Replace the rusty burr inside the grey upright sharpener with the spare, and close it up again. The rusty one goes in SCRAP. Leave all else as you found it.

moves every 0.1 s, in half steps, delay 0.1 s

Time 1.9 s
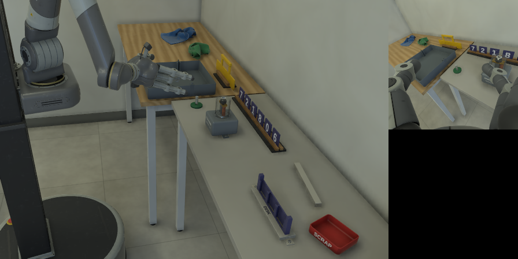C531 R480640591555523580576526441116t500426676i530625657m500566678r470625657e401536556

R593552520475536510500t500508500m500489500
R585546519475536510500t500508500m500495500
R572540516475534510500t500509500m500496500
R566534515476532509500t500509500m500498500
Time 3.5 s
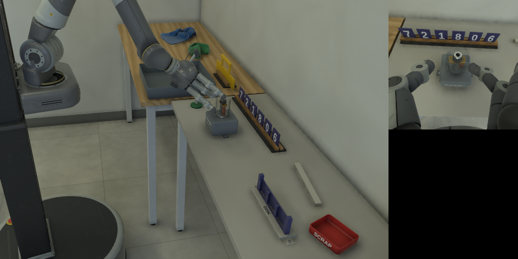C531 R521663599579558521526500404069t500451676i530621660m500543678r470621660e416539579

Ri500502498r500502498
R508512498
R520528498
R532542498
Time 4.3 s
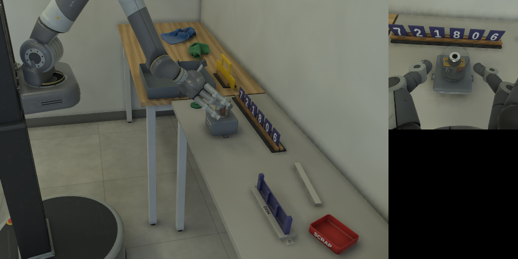C531 R530674599579558522526500404079t500447676i530625657m500550678r470625657e428547579

R523518505
R514512504
hold
R500500500
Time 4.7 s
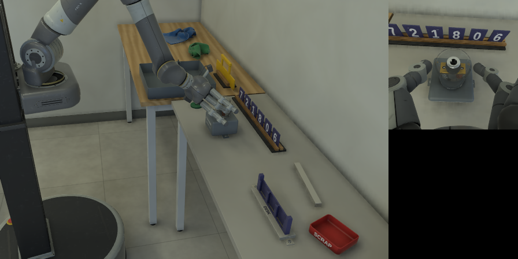C531 R535678600579558522526500404079t500447676i530625657m500550678r470625657e434551580

hold
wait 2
Rt500503500m500497500
Rt500510492m500489489
Rt500512488m500488487
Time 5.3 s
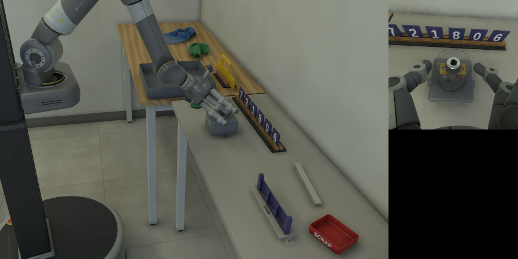C531 R535678600579558521526500404079t500447676i530625657m500550678r470625657e434552580

Rt500512485m500487484
Rt500510491m500499500
Rt500509500i500496504m500490502r500496504
Rt500513502i500493506m500479499r500493506
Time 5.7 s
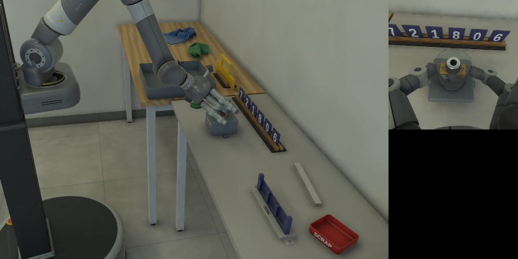C531 R535679600579558521526500404055t500459663i530625657m500538665r470625657e434552580

Rt500517500i500493506m500469490r500493506
Ri500492506m500470489r500492506
R502494501t500519493i500492506m500471486r500492506
R502486501i500492506r500492506
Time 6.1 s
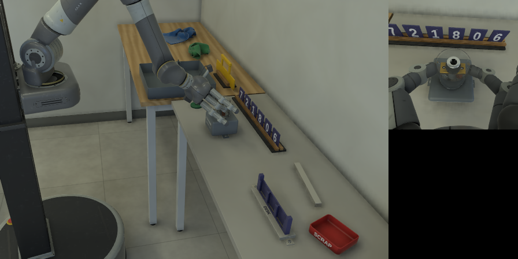C531 R535678600579558522526500404052t500460668i530618663m500536669r470618663e434551580

R502478501i500492505r500492505e488490493
R503472499i500492505r500492505e484486492
R497480498i500492505m500472488r500492505
R499484502i500492505r500492505
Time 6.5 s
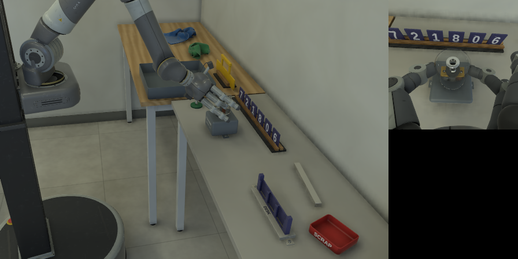C531 R535674600579557522526500404052t500460667i530607670m500535667r470607670e431549579

R500488500
R500494500
hold
R500500500
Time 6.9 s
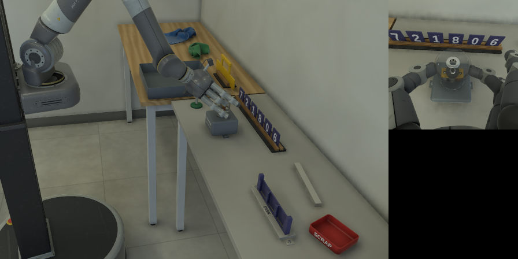C531 R535672600579558521526500404052t500460667i530600674m500536667r470600674e429548579

hold
R498484499
R500464500
R501442498
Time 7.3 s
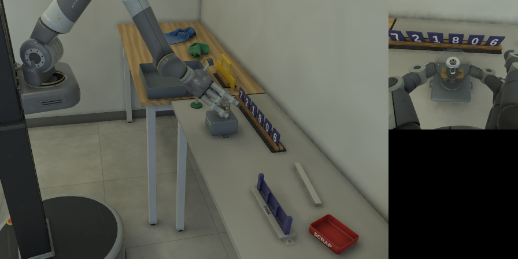C531 R535671600579558521526500404052t500460667i530600675m500536667r470600675e428547579

R503428495
R523446467500498500500e472486462
R544476436500494500500
R560500410500492500500
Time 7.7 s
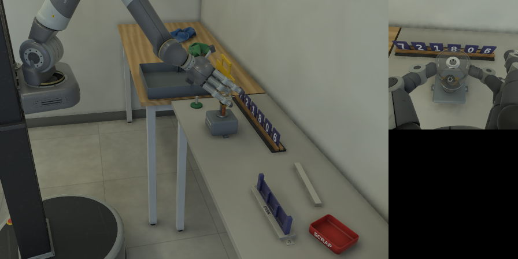C531 R537658597579557522527500404052t500460667i530600675m500536667r470600675e420542575

R563508405500492500500
R559512412503492499500e529550391
R554516416503492499500e523556390
R552524415501492498500e521564398
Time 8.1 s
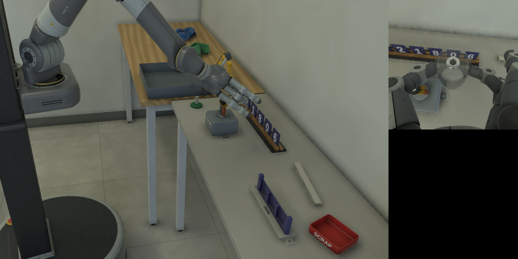C531 R550659579577558526532500405052t500460667i530600675m500536667r470600675e426550555

R552538419e529568422
R544556433500496500500e540564459
R528572458500496500500
R515582483
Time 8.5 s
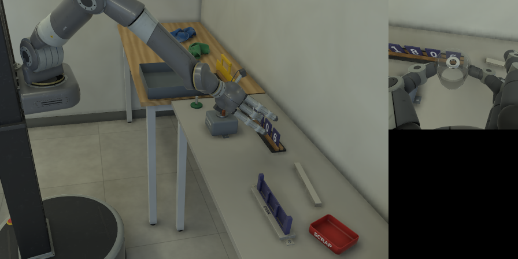C531 R561668561576558530536500407052t500460667i530600675m500536667r470600675e433564538

R506586494
R500582500
R499572502
R500554500
